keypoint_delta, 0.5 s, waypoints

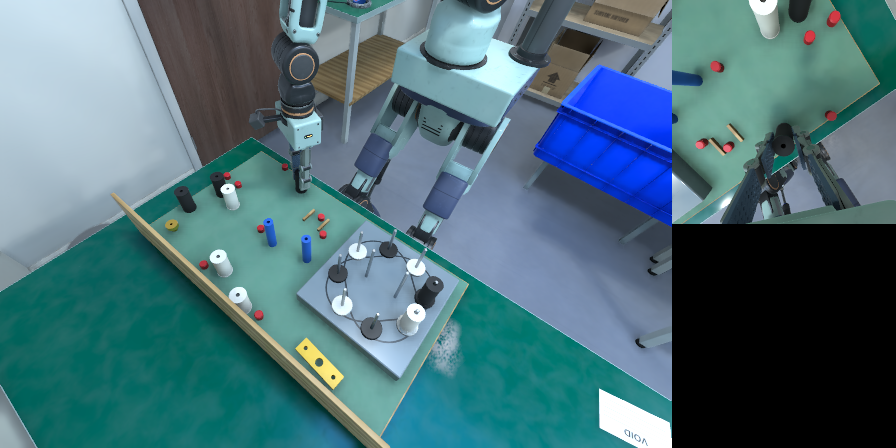R -55 533 536, 0 100 0, -48 0 88, 30. Base. Camera 589, 5 80 60, 100 -6 0

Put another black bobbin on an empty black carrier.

R505442486487500526515500474 B500500500
